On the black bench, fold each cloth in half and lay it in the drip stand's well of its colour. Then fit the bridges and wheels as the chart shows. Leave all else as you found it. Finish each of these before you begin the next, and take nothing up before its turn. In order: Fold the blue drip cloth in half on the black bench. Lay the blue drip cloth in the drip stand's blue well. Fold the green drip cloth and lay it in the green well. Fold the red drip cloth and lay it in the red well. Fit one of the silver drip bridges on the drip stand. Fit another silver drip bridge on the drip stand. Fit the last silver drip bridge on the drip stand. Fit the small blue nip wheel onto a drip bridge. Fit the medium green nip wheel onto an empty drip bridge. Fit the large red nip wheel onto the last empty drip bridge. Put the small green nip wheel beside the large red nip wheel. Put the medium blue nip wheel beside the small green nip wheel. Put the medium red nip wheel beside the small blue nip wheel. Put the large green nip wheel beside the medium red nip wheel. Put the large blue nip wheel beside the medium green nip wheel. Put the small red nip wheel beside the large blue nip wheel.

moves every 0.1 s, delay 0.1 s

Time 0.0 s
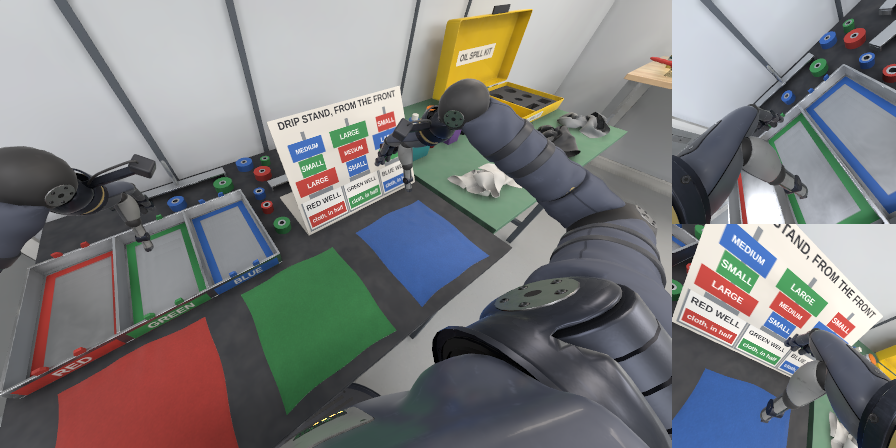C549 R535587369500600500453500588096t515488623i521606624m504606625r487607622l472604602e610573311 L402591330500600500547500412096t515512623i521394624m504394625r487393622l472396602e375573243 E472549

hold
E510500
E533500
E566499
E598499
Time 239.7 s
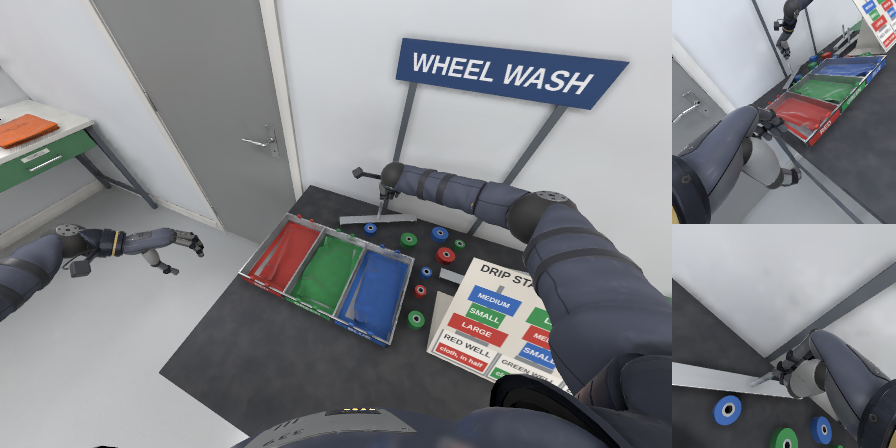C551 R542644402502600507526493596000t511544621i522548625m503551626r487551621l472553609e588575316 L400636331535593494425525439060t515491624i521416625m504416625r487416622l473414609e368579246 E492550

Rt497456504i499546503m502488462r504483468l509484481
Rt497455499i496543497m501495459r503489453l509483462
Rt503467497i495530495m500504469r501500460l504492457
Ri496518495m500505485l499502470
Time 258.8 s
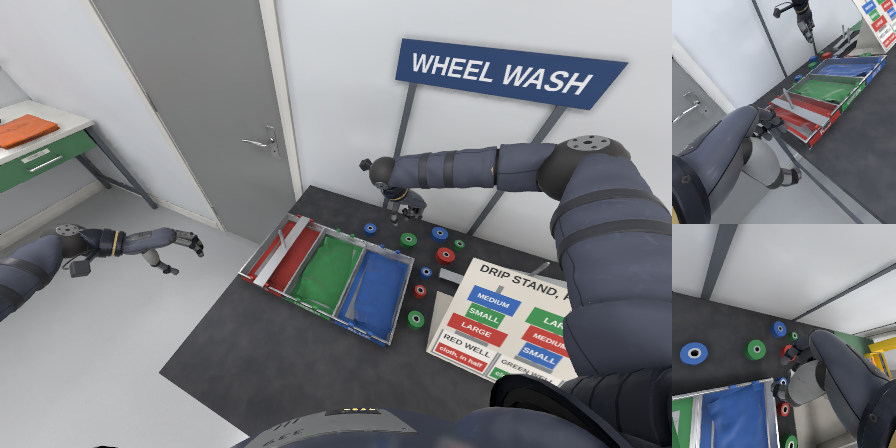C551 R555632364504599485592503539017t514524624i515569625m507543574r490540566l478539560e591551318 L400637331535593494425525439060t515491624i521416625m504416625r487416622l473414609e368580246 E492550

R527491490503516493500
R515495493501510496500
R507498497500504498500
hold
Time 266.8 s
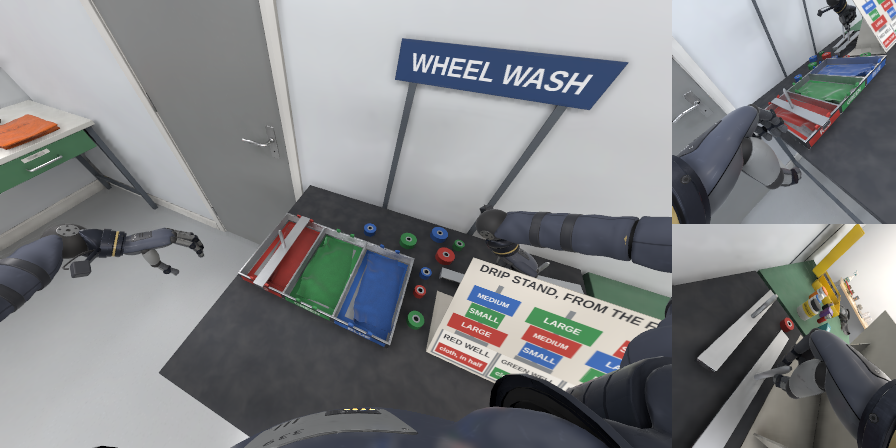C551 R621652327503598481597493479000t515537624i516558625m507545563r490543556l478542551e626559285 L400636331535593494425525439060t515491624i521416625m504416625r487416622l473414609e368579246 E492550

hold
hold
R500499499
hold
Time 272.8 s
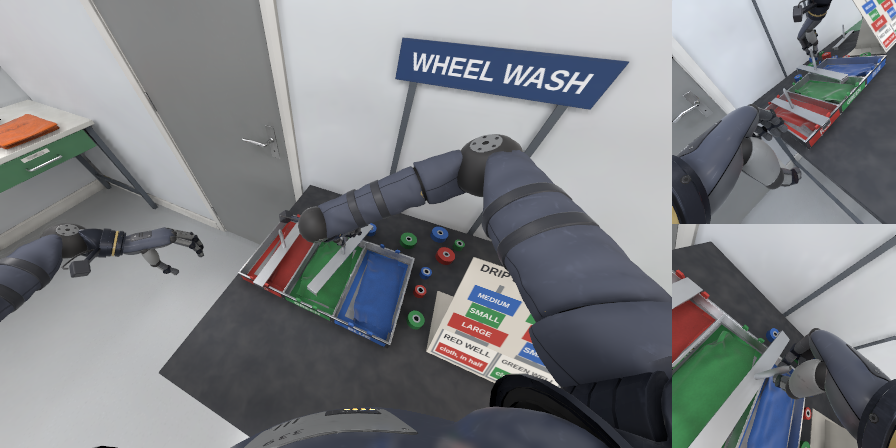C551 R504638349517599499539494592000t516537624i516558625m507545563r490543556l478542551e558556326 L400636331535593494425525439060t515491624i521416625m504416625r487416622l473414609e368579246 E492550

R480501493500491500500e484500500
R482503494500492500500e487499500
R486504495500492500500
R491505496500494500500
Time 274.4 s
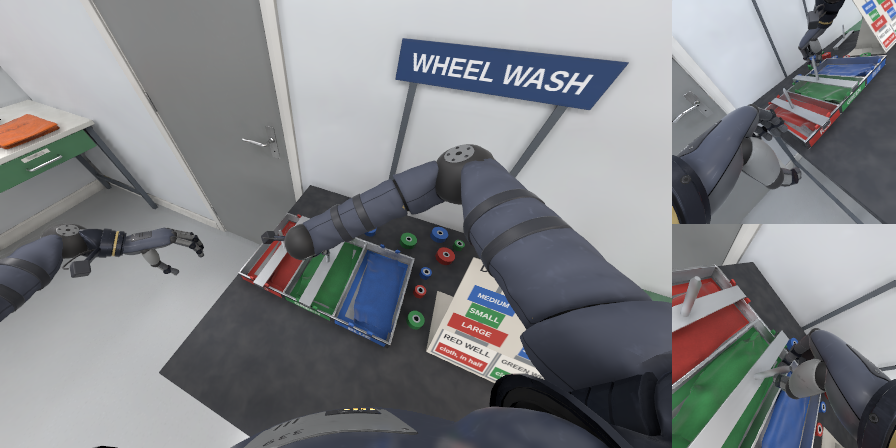C551 R494644346518598502523494597000t516537624i516557625m507545563r490543556l478542551e552561326 L400637331535593495425525439060t515491624i521416625m504416625r487416622l473414609e368579246 E492550

R500505499
R500504499
R499504500
R500504500
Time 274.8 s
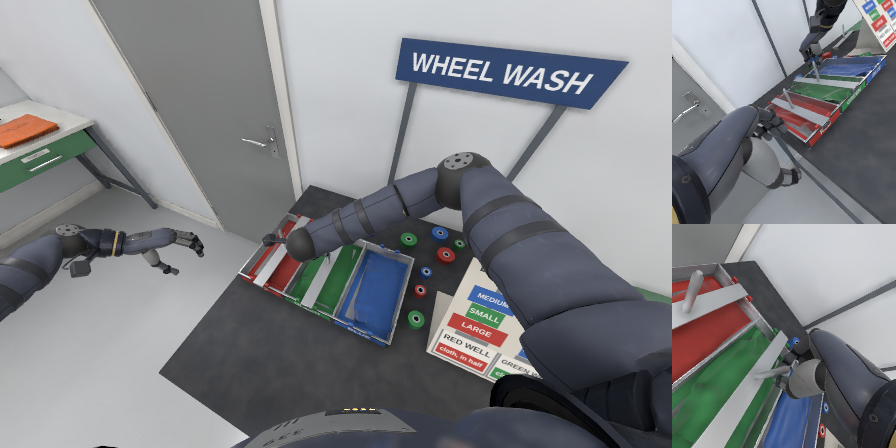C551 R494646346518598502522494597000t515537624i516557625m507545563r490543556l478542551e552563325 L400636331535593494425525439060t515491624i521416625m504416625r487416622l473414609e368579246 E492550

R500504499
R500505500
R500504500
R501503499
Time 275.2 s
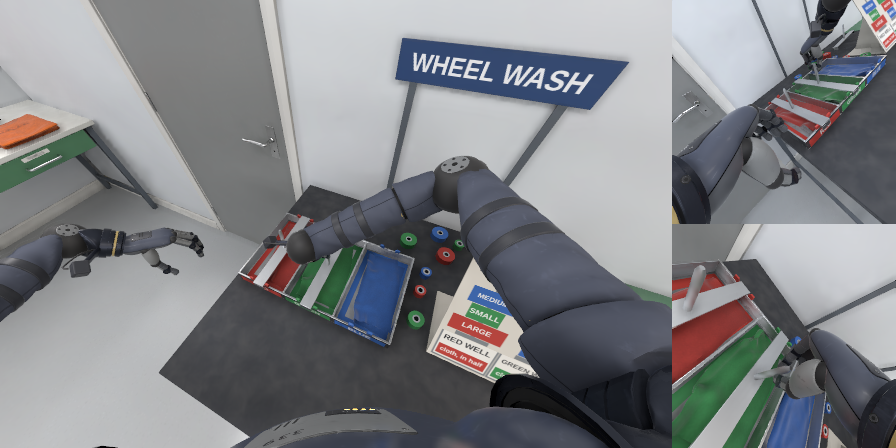C551 R494648346518598502522494597000t515537624i516557625m507545563r490543556l478542551e552565325 L400636331535593494425525439060t515491624i521416625m504416625r487416622l473414609e368579246 E492550

R500502499
R500502500
hold
hold
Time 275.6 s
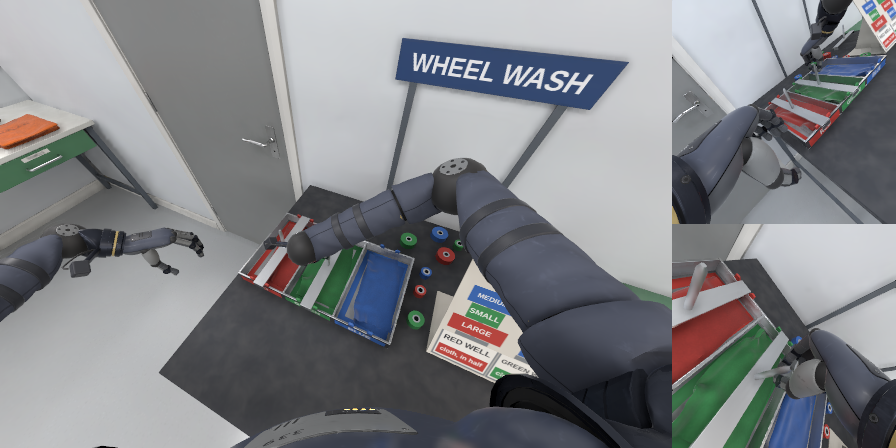C551 R494649346518598502522494597000t515537624i516557625m507545563r490543556l478542551e552565325 L400636331535593495425525439060t515491624i521416625m504416625r487416622l473414609e368579246 E492550

R500499500
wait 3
R500500500t501511497i502488496
Rt501504499i501495499
Rt500499500i500501500
Rt500498500i500502500
Rt500497500i500503500
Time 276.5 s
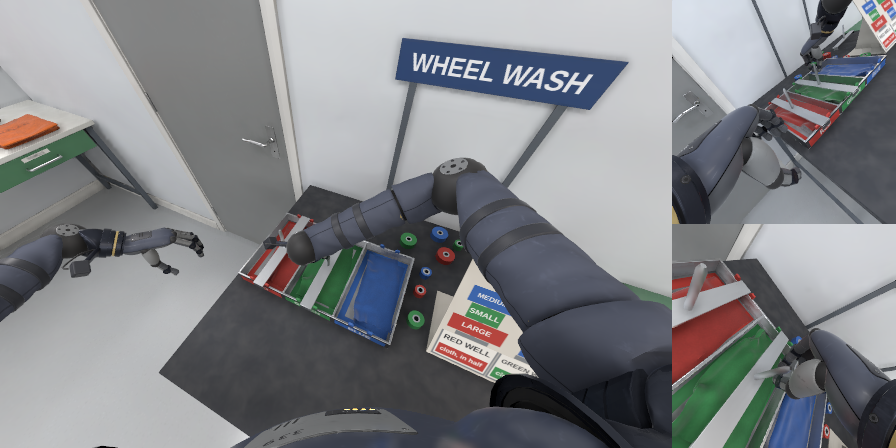C551 R494649346518598502522494597002t515535624i516559626m507545563r490543556l478542551e552565325 L400636331535593495425525439060t515491624i521416625m504416625r487416622l473414609e368579246 E492550

Rt500496500i499504500
Rt500490500i499510500m500499504r500499504l500499501
Rl501498505
Rt500494500m500499508r500498507l500499504
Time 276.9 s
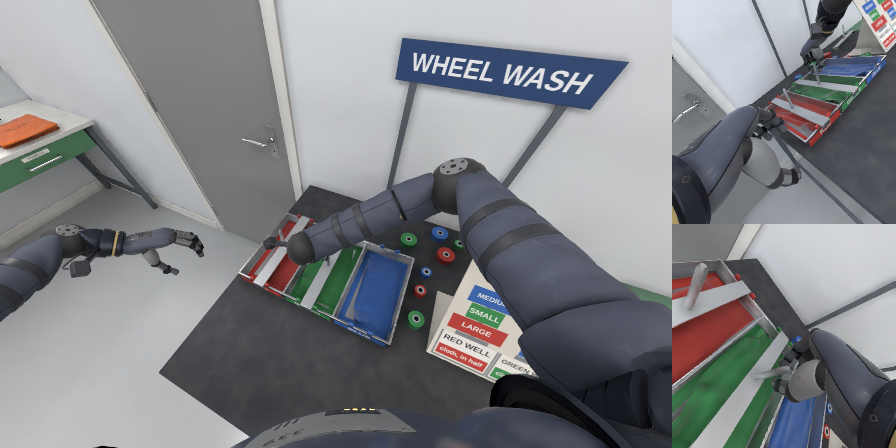C551 R494649346518598502522494597014t515527625i515567626m507544566r490542559l478541553e552565325 L400636331535593495425525439060t515491624i521416625m504416625r487416622l473414609e368579246 E492550

Rr500500504l500499503
Rr500501503l500500502
Rm500501503r500500502
Rm500500502l501500502
Rm500500502
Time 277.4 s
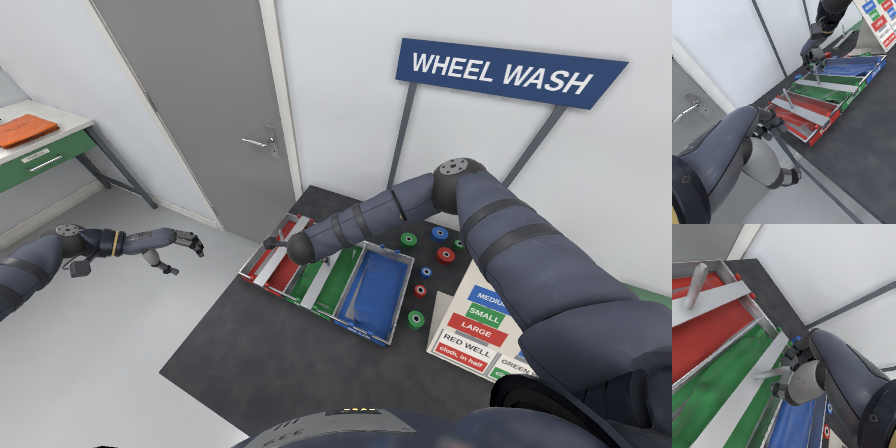C551 R494649346518598502522494597017t515525624i515570626m507543573r490541564l479540557e552565325 L400636331535593495425525439060t515491624i521416625m504416625r487416622l473414609e368579246 E492550

Rm499500502r500499501l500500502
Rr500499501l500500502
Rr500499501
R501498500r500500501
R501495500r500500501l501499501
R501489499
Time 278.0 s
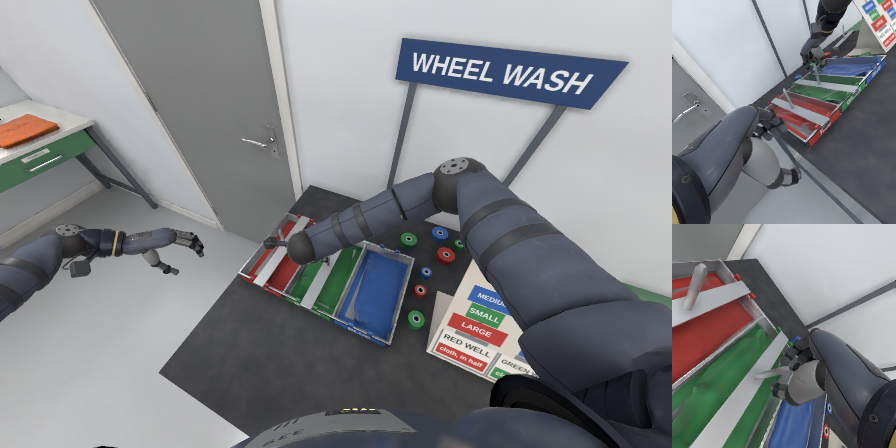C551 R494648346518598502522494597017t515525624i515570626m506543574r490540566l479539559e552565325 L400636331535593494425525439060t515491624i521416625m504416625r487416622l473414609e368579246 E492550

R500485499
R500483500
R500482500
R500484500500500499500
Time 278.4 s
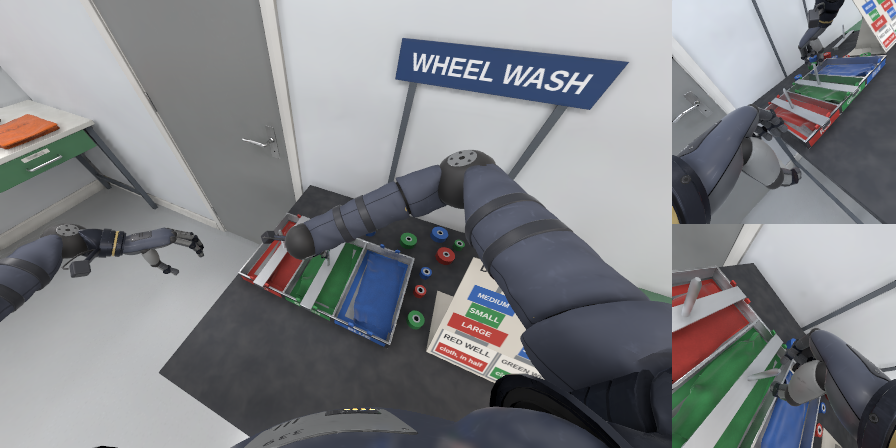C551 R494641346518598502522494597017t515525624i515570626m506543574r490540566l479539560e554561326 L400636331535593495425525439060t515491624i521416625m504416625r487416622l473414609e368579246 E492550

R500486500
R500489500e501490501
R501492500
R500496500
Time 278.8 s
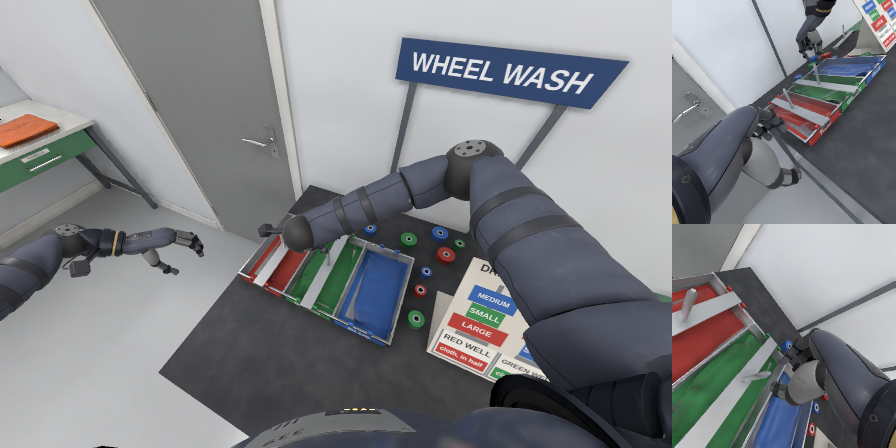C551 R494635346519598502522494597017t515525624i515570626m506543574r490540566l479539560e554557326 L400636331535593494425525439060t515491624i521416625m504416625r487416622l473414609e368579246 E492550

hold
hold
R508498501500502500500
R518496502500504500500
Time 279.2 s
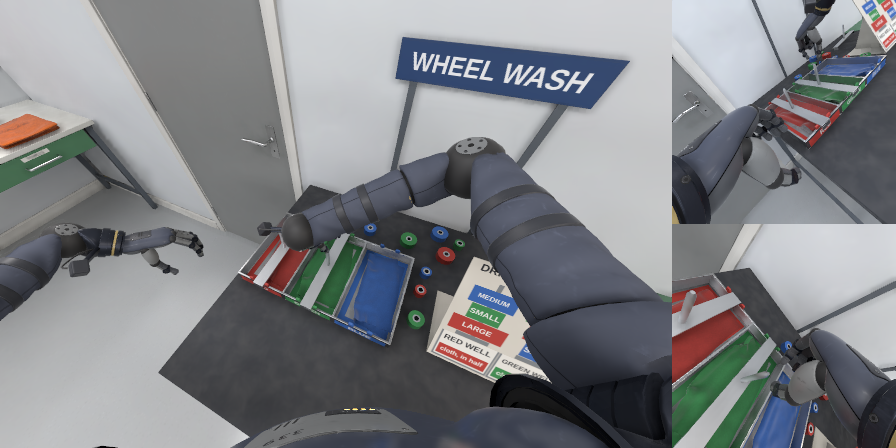C551 R496635346519598502523494597017t515525624i515570626m506543574r490540566l479539560e555557326 L400636331535593495425525439060t515491624i521416625m504416625r487416622l473414609e368579246 E492550

R528494503500507500500
R536493504500509500500e528493498
R539492504500509500500e530491497 Le500498501
R539493504500509500500e531493496
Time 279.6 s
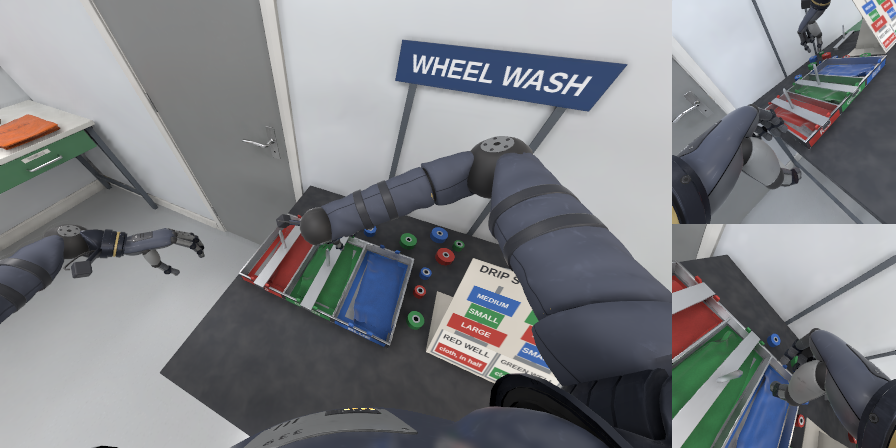C551 R510633348519598500535493594017t515525624i515570626m506543574r490540566l479539560e566555325 L400637332535593495425525439060t515491624i521416625m504416625r487416622l473414609e368579246 E492550

R538494504500509500500e530494495
R537493505501509500500
R538498504500509500500
R539499504500509500500
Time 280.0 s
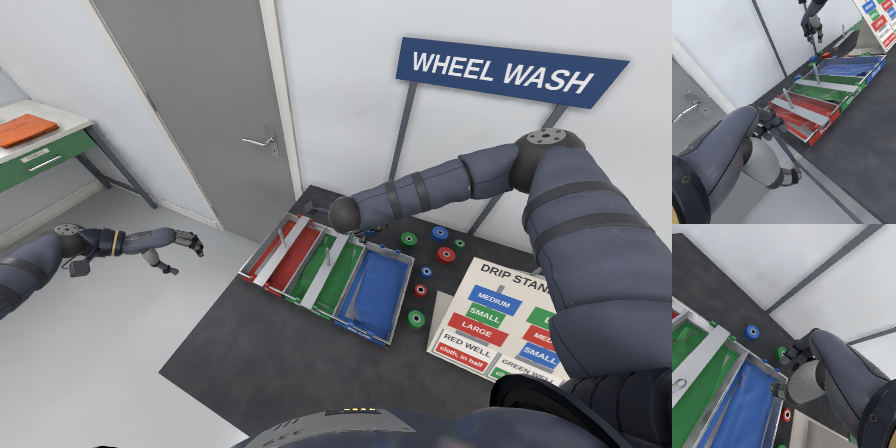C551 R527630350518598498547493588017t515525624i515570626m506543574r490540566l479539560e580552322 L400636331535593494425525439060t515491624i521416625m504416625r487416622l473414609e368579246 E492550

R540500504500509500500e529497490
R540500505500509499500e526494489
R539500506500508499500
R538500506500508500500
